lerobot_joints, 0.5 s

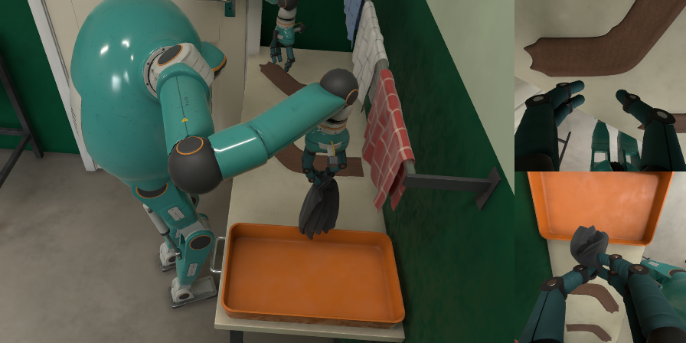R joints 126 129 -109 123 -78 97 36, 248 -488 1052, -1 0 -100, -95 32 1, 0, tips 0 -14 145, 12 3 146, -12 1 147. L joints 81 54 -74 96 -94 82 -25, 480 171 891, 0 -1 -100, 10 -99 1, 45, tips 0 32 146, 12 -31 147, -12 -31 147. Torso joints 482. Base. Camera -163 -1037 1760, 30 62 -72, 92 -39 4
{"right_j1.pos": 126.3, "right_j2.pos": 129.5, "right_j3.pos": -109.4, "right_j4.pos": 123.1, "right_j5.pos": -78.1, "right_j6.pos": 97.3, "right_j7.pos": 35.7, "right_grip.pos": 0, "right_thumb_x.pos": 0.0, "right_thumb_y.pos": -13.5, "right_thumb_z.pos": 145.2, "right_index_x.pos": 11.5, "right_index_y.pos": 2.5, "right_index_z.pos": 146.0, "right_middle_x.pos": -11.5, "right_middle_y.pos": 0.6, "right_middle_z.pos": 146.8, "left_j1.pos": 81.2, "left_j2.pos": 53.9, "left_j3.pos": -74.2, "left_j4.pos": 95.9, "left_j5.pos": -94.1, "left_j6.pos": 81.6, "left_j7.pos": -25.0, "left_grip.pos": 36, "left_thumb_x.pos": 0.0, "left_thumb_y.pos": 31.6, "left_thumb_z.pos": 145.6, "left_index_x.pos": 11.5, "left_index_y.pos": -30.6, "left_index_z.pos": 146.8, "left_middle_x.pos": -11.5, "left_middle_y.pos": -30.8, "left_middle_z.pos": 146.9, "t1.pos": 481.7, "forward.pos": 0.0, "left.pos": 0.0, "turn_left.pos": 0.0}

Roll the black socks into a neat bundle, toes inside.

{"right_j1.pos": 124.7, "right_j2.pos": 121.8, "right_j3.pos": -108.4, "right_j4.pos": 129.2, "right_j5.pos": -71.1, "right_j6.pos": 95.7, "right_j7.pos": 43.1, "right_grip.pos": 0, "right_thumb_x.pos": 0.0, "right_thumb_y.pos": 8.4, "right_thumb_z.pos": 133.8, "right_index_x.pos": 11.5, "right_index_y.pos": -13.0, "right_index_z.pos": 137.7, "right_middle_x.pos": -11.5, "right_middle_y.pos": -17.0, "right_middle_z.pos": 137.3, "left_j1.pos": 81.2, "left_j2.pos": 53.9, "left_j3.pos": -74.2, "left_j4.pos": 96.0, "left_j5.pos": -94.1, "left_j6.pos": 81.6, "left_j7.pos": -25.0, "left_grip.pos": 36, "left_thumb_x.pos": 0.0, "left_thumb_y.pos": 32.1, "left_thumb_z.pos": 145.5, "left_index_x.pos": 11.5, "left_index_y.pos": -30.7, "left_index_z.pos": 146.7, "left_middle_x.pos": -11.5, "left_middle_y.pos": -30.9, "left_middle_z.pos": 146.8, "t1.pos": 481.7, "forward.pos": 0.1, "left.pos": 0.0, "turn_left.pos": 0.0}
